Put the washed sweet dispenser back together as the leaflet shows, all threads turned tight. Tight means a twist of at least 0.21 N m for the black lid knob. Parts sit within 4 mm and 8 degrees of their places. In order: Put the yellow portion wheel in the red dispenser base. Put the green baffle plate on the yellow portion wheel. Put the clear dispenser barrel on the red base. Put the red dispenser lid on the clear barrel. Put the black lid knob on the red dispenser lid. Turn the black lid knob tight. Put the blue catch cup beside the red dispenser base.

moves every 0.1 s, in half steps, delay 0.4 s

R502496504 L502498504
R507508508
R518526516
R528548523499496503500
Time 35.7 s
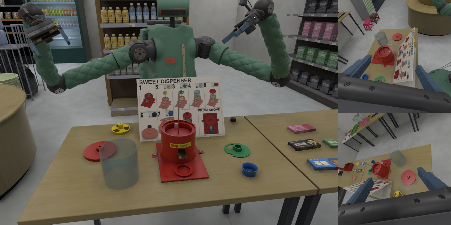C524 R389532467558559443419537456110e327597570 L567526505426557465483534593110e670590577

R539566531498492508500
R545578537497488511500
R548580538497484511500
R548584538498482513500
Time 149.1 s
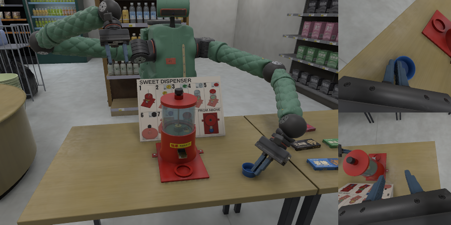C524 R453543456519582446406500466050e335532543 L578634407440576474446486583006e643573544

L485456501
L466462500
L440468494500502500500
L420472491500504500500
L408480490500504500500
L407486489499504498500e431498460
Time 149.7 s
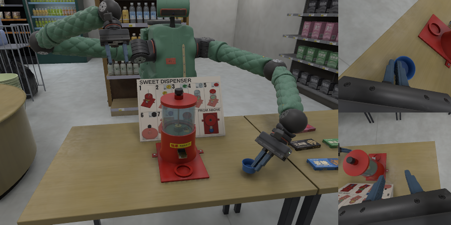C524 R453543456519582446406500466050e335532544 L576627407440576474446486583006e642568543

L403490489497504499500e428500459
L401490490498504501500e424502460
L407496491500504500500
L404494491500504500500
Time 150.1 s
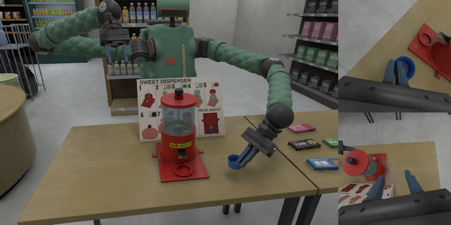C524 R452543456519582446406500466050e335532543 L561623405440576475448486584006e636567538

L407502496498504501500
L419504498
L433508502500502500500
L449512507
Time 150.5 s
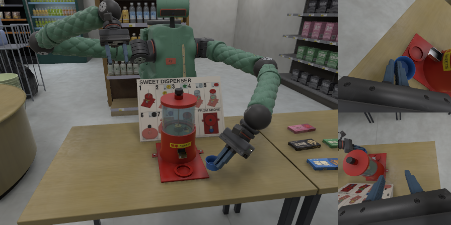C524 R453543456519582446406500466050e335532543 L539622402439576477450487586006e623565531

L472516511
L486516512498500501500
L499506510
L499500507
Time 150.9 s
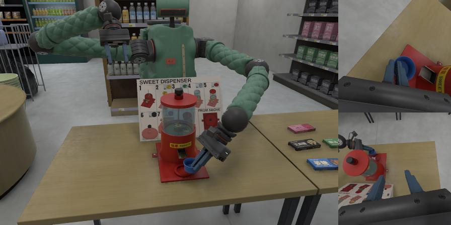C524 R453543456519582446406500466050e336532543 L521624400439576478453487587006e611566526

hold
hold
hold
L501498506
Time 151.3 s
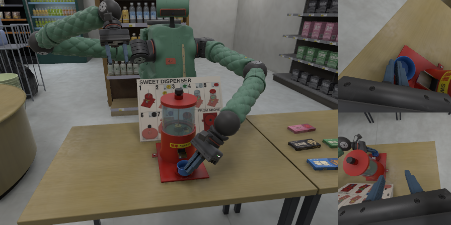C524 R453543456519582446406500466050e336532543 L516627402438576478453487587006e610568526

L501498511
L500498513
L500498513
L499500512
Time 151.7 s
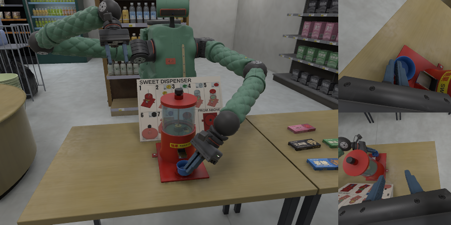C524 R453543456519582446406500466050e335532543 L516627402438576478453487587006e610568526

L499500512
L500500513
L502500512
L501500511
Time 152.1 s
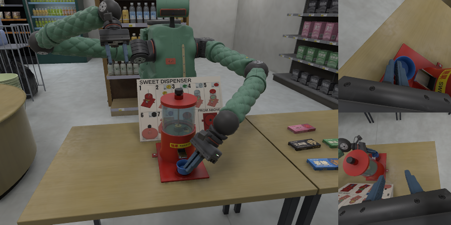C524 R453543456519582446406500466050e335532543 L516628404438576478453487587006e612568527

L500502509
L499504507
L498506505
L500506504
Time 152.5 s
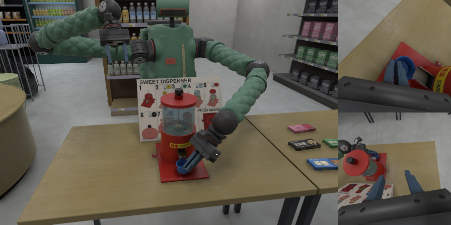C524 R453543456519582446406500466050e336532543 L516629406438576478453487587006e614568527

L502506504
L502504504
L501502502
hold
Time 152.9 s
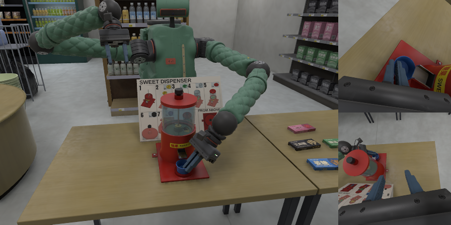C524 R453543456519582446406500466050e335532543 L516630407438576478453487587006e614569528

hold
L499498503499500498514
hold
L501496502500500500500
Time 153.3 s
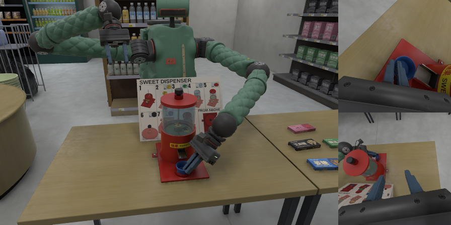C524 R453543456519582446406500466050e336532543 L516632407438576478453487587006e614570528

hold
L502496504
hold
hold
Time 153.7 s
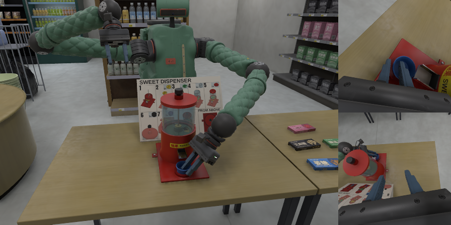C524 R453543456519582446406500466050e336532543 L515632407439576478453488587020e614569528

hold
L506474506
L513454507
L522442502
L530440493
L542430477
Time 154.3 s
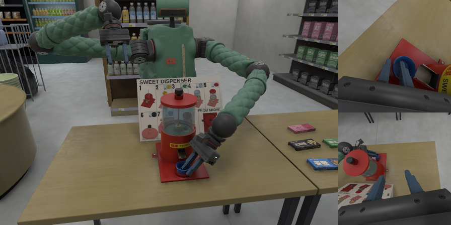C524 R453543456519582446406500466050e336532543 L516632407439576478453487587020e614570528

L550428466
L553428460
L555430459e462478484
L550442462
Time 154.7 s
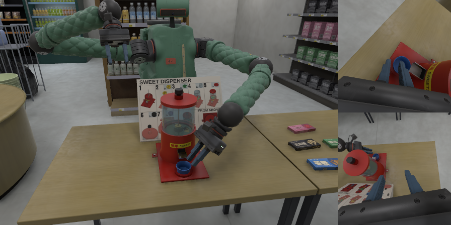C524 R453543456519582446406500466050e335532543 L521620406439576478453487587020e618564529

L544452467
L536466474
L531482481
L516492491
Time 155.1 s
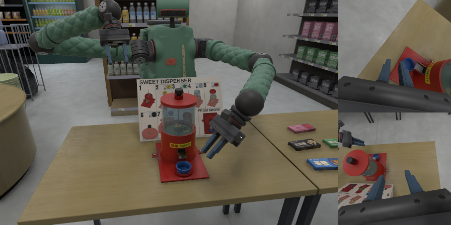C524 R453543456519582446406500466050e336533543 L533605397439576478453487587020e615558527

L504494500
hold
hold
hold
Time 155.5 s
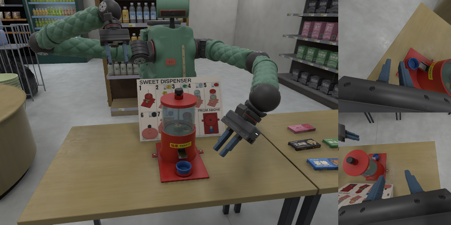C524 R453543456519582446406500466050e336533543 L540600391439576478453487587020e611555526

hold
hold
hold
hold
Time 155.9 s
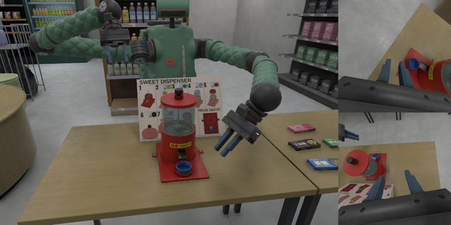C524 R453543456519582446406500466050e336533543 L540600391439576478453487587020e611555526

hold
hold
hold
hold
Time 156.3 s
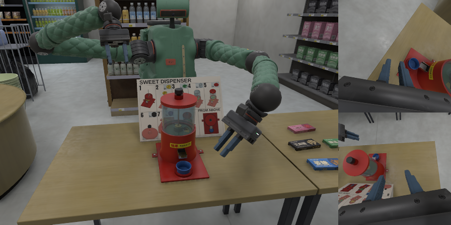C524 R453543456519582446406500466050e336533543 L540600391439576478453487587020e611555526

done
